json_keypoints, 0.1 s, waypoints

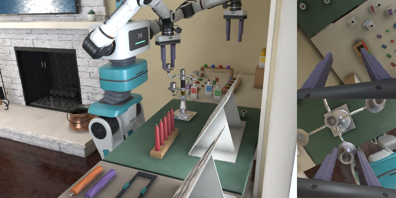R 250 119 1063, 0 0 -100, -57 -82 0, 44. L 520 480 1159, 0 0 -100, -92 39 0, 70. Base. Camera 857 -1291 1426, -44 83 -34, 89 45 -5
{"right": {"points": [249.7, 119.7, 1183.0, 267.7, 145.7, 1063.0, 231.5, 93.3, 1063.1]}, "left": {"points": [520.6, 479.9, 1279.3, 478.8, 497.2, 1159.5, 561.3, 462.2, 1159.2]}, "base": [0.0, 0.0, 0.000]}

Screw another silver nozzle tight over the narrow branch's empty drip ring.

{"right": {"points": [249.1, 119.5, 1195.0, 266.7, 145.6, 1074.9, 230.5, 93.3, 1075.1]}, "left": {"points": [523.7, 471.1, 1270.3, 490.2, 484.9, 1150.5, 556.1, 457.0, 1150.2]}, "base": [-0.1, 0.0, 0.000]}
